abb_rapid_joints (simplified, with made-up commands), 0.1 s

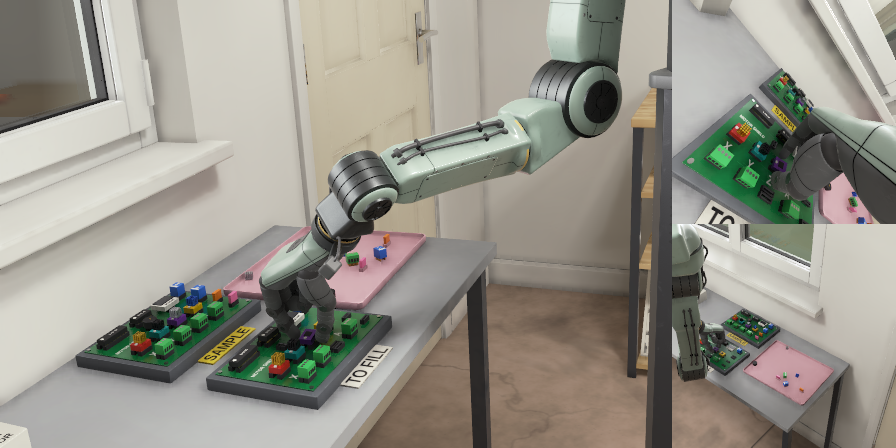R joints -78 2 85 -38 -76 56, 288 401 47, 9 -21 -97, 92 39 0, 11, tips 19 34 148, 21 78 150, 8 51 84, -13 48 77. Torso joints 770. Camera -623 1045 576, 75 -58 -32, -64 -77 -9
MoveAbsJ [-77.8,2.2,84.9,-37.7,-76.1,56.0], v10, fine, tool0;
g_MoveTo 11.3;
Set_thumb [18.5,34.4,148.3];
Set_index [20.6,78.4,150.4];
Set_middle [8.4,51.1,83.9];
Set_ring [-13.1,48.1,76.9];
Set_torso [770.2];

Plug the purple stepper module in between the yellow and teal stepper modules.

MoveAbsJ [-77.8,2.2,84.9,-37.7,-76.0,56.1], v10, fine, tool0;
g_MoveTo 10.4;
Set_thumb [18.7,33.9,148.3];
Set_index [20.6,77.8,150.4];
Set_middle [8.3,50.4,87.3];
Set_ring [-13.2,48.5,78.9];
